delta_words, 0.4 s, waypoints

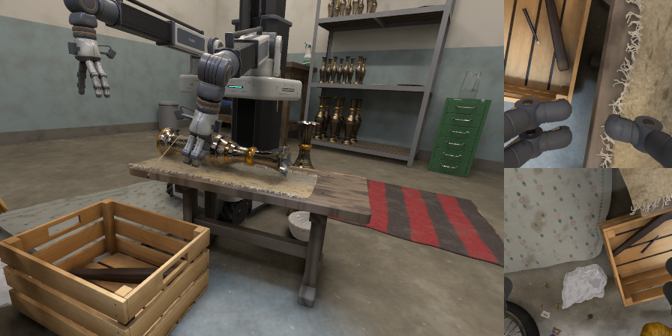R -499 34 846, 0 100 0, 80 0 -60, 126, tips 0 -75 146, 12 74 147, -12 74 147. L -137 199 685, -20 97 16, 24 -11 96, 24, tips 0 21 130, 12 -20 131, -12 -19 130. Camera 593, 2 29 96, 100 -6 0

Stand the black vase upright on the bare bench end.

R right 0 L right 115 up 73 away 58 tipaway 1 cw 6 tipleft 8 close 1t500500500i500500500m500500500
